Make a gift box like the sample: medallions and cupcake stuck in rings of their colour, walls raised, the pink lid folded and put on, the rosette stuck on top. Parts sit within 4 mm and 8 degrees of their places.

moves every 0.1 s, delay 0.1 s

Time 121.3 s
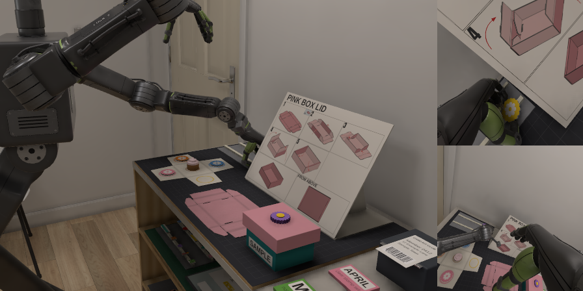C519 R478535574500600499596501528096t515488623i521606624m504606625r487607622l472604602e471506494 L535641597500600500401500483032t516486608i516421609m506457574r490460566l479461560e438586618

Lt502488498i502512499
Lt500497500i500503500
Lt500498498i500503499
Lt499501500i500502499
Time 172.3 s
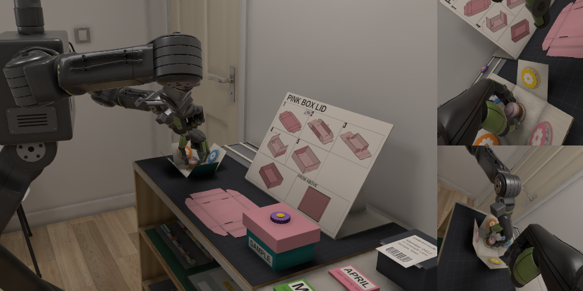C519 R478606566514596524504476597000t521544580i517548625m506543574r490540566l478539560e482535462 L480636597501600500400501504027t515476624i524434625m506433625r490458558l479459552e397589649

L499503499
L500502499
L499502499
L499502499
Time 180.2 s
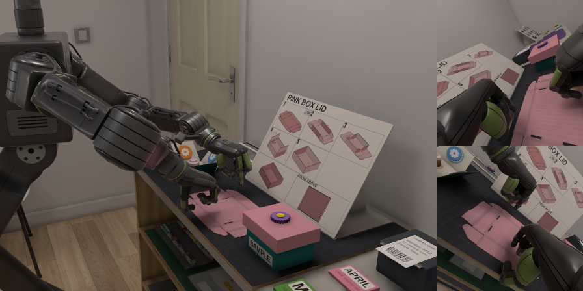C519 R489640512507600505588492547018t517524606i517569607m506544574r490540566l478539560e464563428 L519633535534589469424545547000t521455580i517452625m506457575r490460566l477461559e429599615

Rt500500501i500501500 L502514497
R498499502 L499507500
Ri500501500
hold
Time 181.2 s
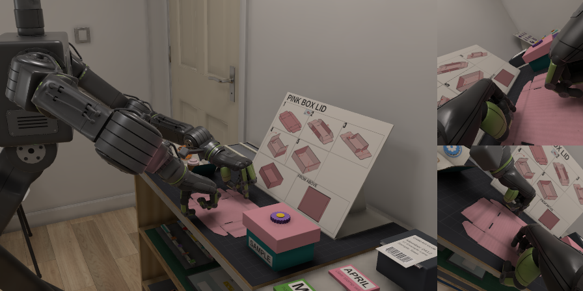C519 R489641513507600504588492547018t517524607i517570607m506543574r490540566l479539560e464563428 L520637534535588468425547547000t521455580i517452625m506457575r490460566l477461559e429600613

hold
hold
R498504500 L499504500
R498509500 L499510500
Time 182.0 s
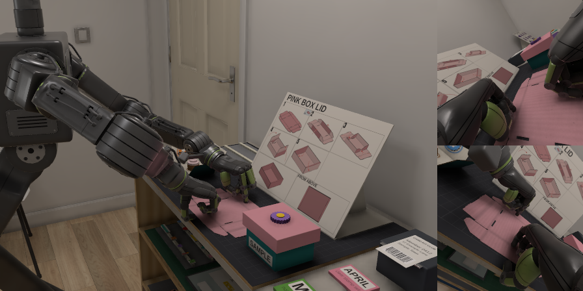C519 R489644513507600504588492547018t517524607i517570607m506543574r490540566l479539560e464565429 L519640534536587467426548547000t521455580i517451625m506457575r490460566l477461559e428601612

R506501504 L499506501
R504500503t500500499
L499506501
R502499501
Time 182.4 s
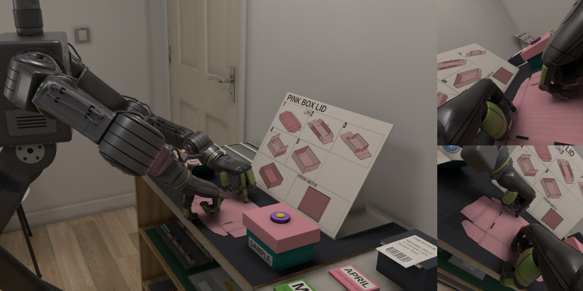C519 R491644514506600504588492547019t517523606i517570607m506543574r490540566l479539560e465565430 L520641534536587467426548547000t521455580i517452625m506457575r490460566l477461559e428601612

R501497501
R501494501t500502500
R501490501e502493500 Li500501500
R502486501
R503481502500500499500
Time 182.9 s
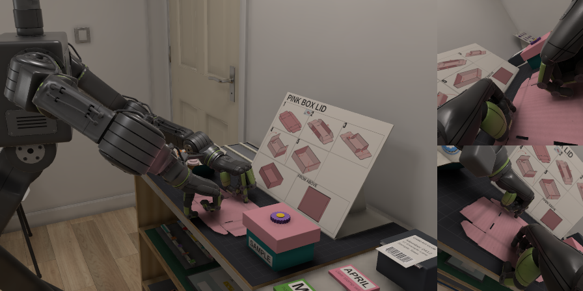C519 R491642514507600504588492547019t517522607i517570607m506543574r490540566l479539560e466563430 L520640534536587467426548547000t521455580i517452625m506457575r490460566l477461559e428601612

R504477503501500498500t500503499 L499506501501500501500i500502499
R506475504501500496500
R507474504502500495500
R509475505502500495500t500504498 Li500501500
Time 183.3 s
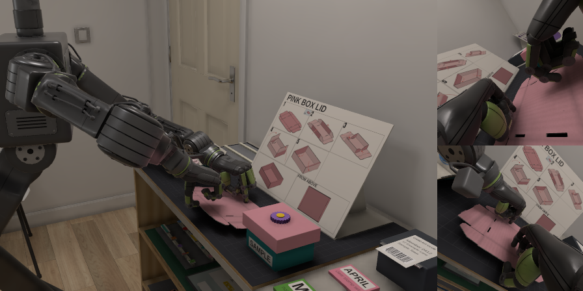C519 R493633515510599505588488547020t517522607i517570607m506543574r490540566l479539560e465560428 L520640534536587467426548547000t521455580i517451625m506457575r490460566l477461559e429601612

R510477505502500496500 Li500500501
R509482505502500496500t500504498e501492499 Li500501500
R508486505t500504499 Li500503499
R506492503501500498500
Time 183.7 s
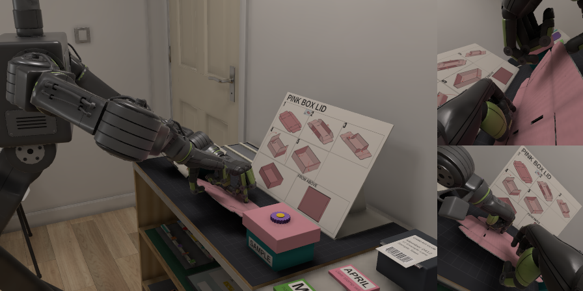C519 R496625517516598509587482546018t517524605i517570607m506543574r490540566l479539560e465557428 L520640534536587467426548547000t521455580i517452625m506457575r490460566l477461559e429601612

R502498501500500499500
R497508499499500501500
R492517496499500502500
R489522494501501498500t501503501
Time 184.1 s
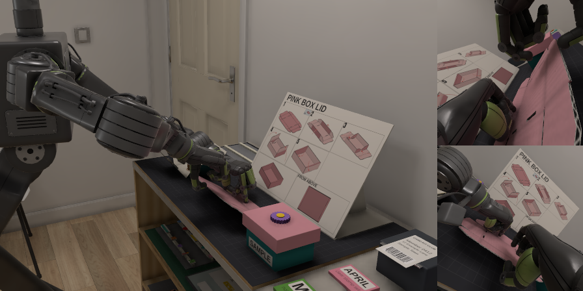C519 R495627516515599508587483547018t516524605i517570607m506543574r490540566l479539560e464558427 L520640534536587467426548547000t521455580i517452625m506457575r490460566l477461559e429601612

R487523493502501494500
R486524493502500495500
R486524494e494513498
R491521497t500498500e499509502
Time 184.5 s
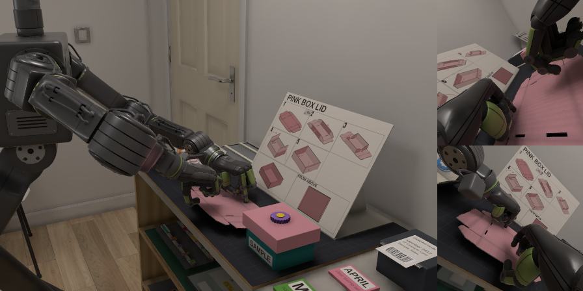C519 R490636513520597510586477546015t517527606i517570607m506543574r490540566l479539560e461565426 L520640534536587467426548547000t521455580i517452624m506457575r490460566l477461559e429601612

R497517500
R499509501
R499502500t500498500
hold
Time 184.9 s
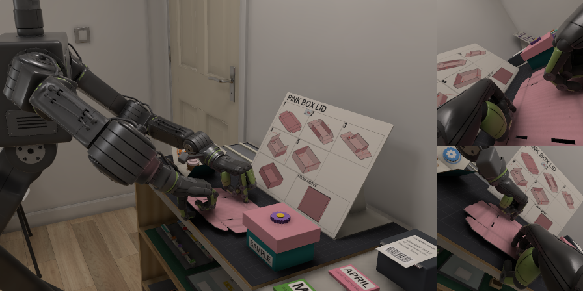C519 R489642513520597511586477546018t517524606i517570607m506543574r490540566l479539560e461568427 L520640534536587467426548547000t521455580i517452624m506457575r490460566l477461559e429601612

hold
R503500502
R507501504
R510501506
R510499506 L498505502
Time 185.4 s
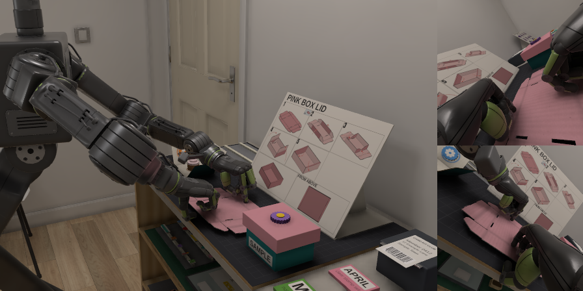C519 R491643514520597511586477546018t517523606i517570607m506543574r490540566l479539560e463568428 L520640534536587467426548547000t521455580i517452624m506457575r490460566l477461559e429601612

R507497505 L495497502
R504496503 L491488501i500502499
L478483499
R499498501t499501500 L464485498i500499500
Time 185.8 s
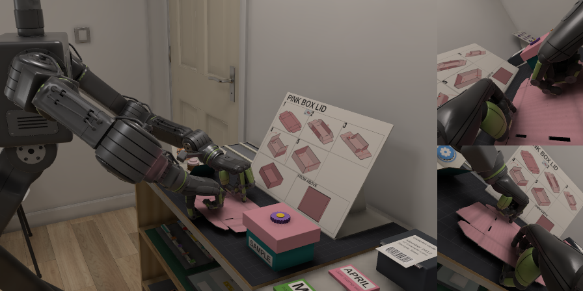C519 R494642515520597511586477546019t517523606i517570607m506543574r490540566l479539560e464567429 L517638534535588468425547547000t521456580i518454624m506457575r490460566l477461559e426603614

L459493499
L464501499
L478512499
L492519500
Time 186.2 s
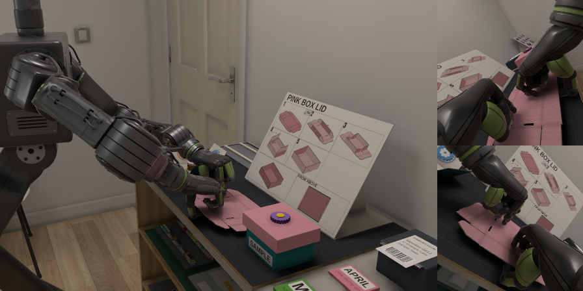C519 R494642515520597511586477546018t516524606i517570607m506543574r490540566l479539560e464567429 L502636533535588468425547547000t521456580i518455624m506457575r490460566l477461559e415610616

R500498501 L498516500
R500496502t501500499 L498513501
R502493503500500501500t501501499 Li500499500
R506491504499500502500 L499508501
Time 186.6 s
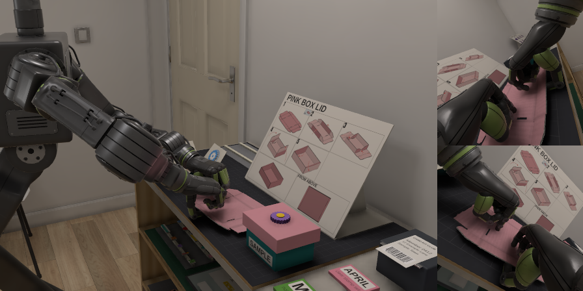C519 R495641516520598511586478546019t517523607i517570607m506543574r490540566l479539560e464567429 L501641533536587467426548547000t521456580i518454624m506457575r490460566l477461559e413611616

R509491505499500502500 Li500499500
R509493506499500502500t501502498
R510495506
R510497506e507495507
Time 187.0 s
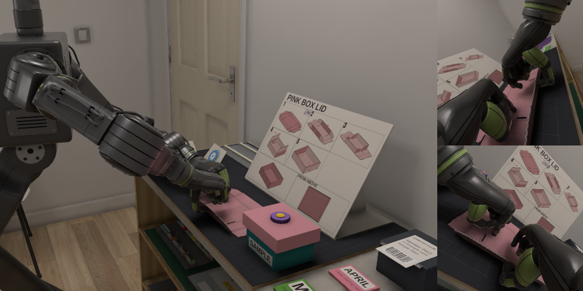C519 R498639517517598509587480546019t517523607i517570607m506543574r490540566l479539560e466565431 L501641533536587467426548547000t521456580i518454624m506457575r490460566l477461559e414611616

R510499506t500502498
R509501505 Li499498501
R507503504t500503499
R505503503
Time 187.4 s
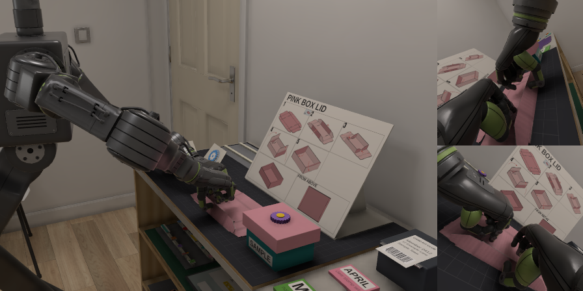C519 R502639520517598509587481546018t517524605i517570607m506543574r490540566l479539560e468564434 L501641533536587467426548547000t521456580i517454624m506457575r490460566l477461559e414611616

R503502501t500502500 Li499497501
Li499497501
R495498497500500499500
R490496494501500498500
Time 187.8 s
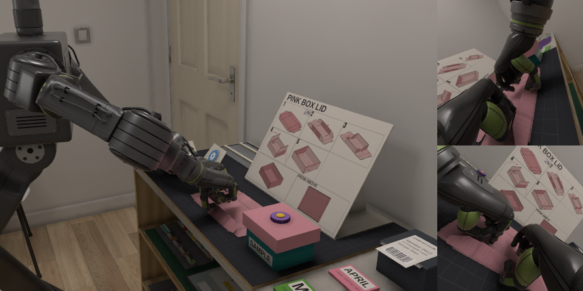C519 R502640520517598509587480546017t517524605i517570607m506543574r490540566l479539560e468565434 L501640533536587467426548547000t521456580i517452624m506457575r490460566l477461559e413611616

R488498493501500498500t500500501
R488501494501500498500 Li499497501
R490503495
R492504496t500499501
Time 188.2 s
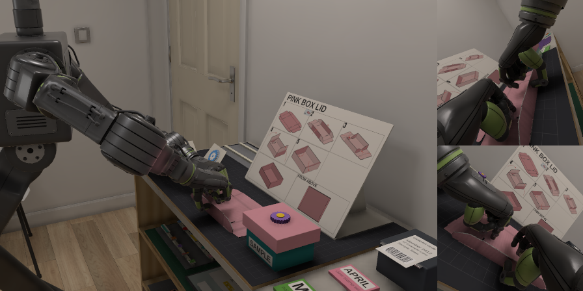C519 R497639517520597511586477546017t517525606i517570607m506543574r490540566l479539560e465566430 L501640533536587467426548547000t521456580i517452625m506457575r490460566l477461559e413611616

R496503498
Rt500499500
R499500500
hold
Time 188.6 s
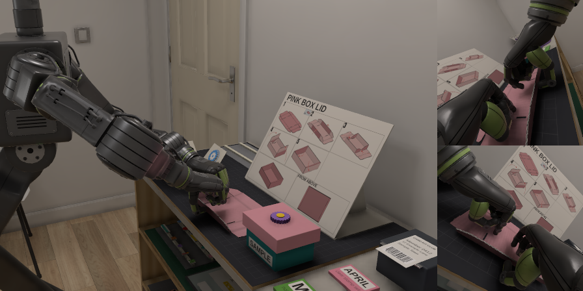C519 R496640517520597511586477546017t517524607i517570607m506543574r490540566l479539560e464567430 L501640533536587467426548547000t521456580i517452625m506457575r490460566l477461559e413611616

hold
R501500500t500505500i500495500
R501501500500499500500
R501501500
